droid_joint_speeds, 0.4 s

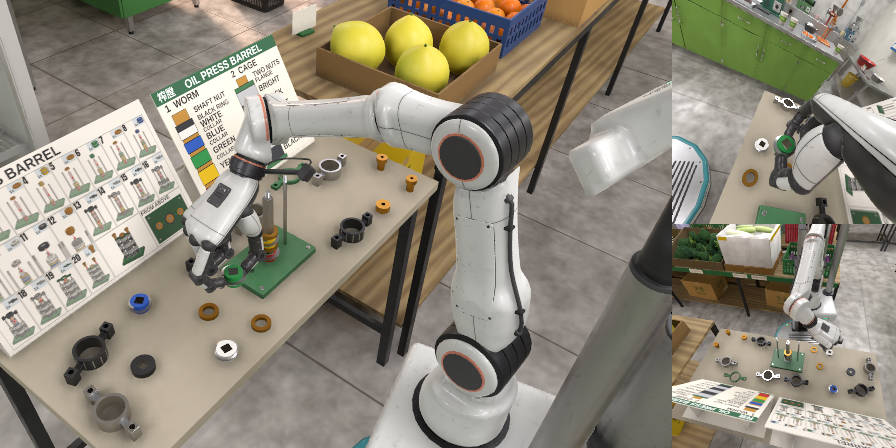R joints 16 8 108 14 88 -123, 505 16 142, -16 7 -99, 36 93 1, 21, tips 24 38 155, 24 96 156, 9 64 89, -14 61 80, -31 59 72. Torso joints 406. Base. Camera 73 635 959, 27 -69 -67, -91 -41 6

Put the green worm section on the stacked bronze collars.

[0.35, -0.20, 0.01, 0.07, -0.09, 0.42, 0.96, 0.000, 0.000, 0.000, 0.000, 0.000, 0.000, 0.000, 0.000, 0.000, 0.000, 0.000, 0.000, 0.000, 0.000, 0.000, 0.000, 0.000, 0.000, 0.000]
